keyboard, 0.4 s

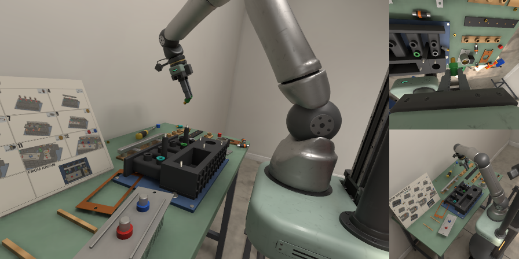R -16 67 793, 43 90 1, 24 -12 96, 17. Base. Camera 311, 3 26 97, 99 -12 0

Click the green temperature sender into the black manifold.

> a1 f35 s97 k11 l26 x17
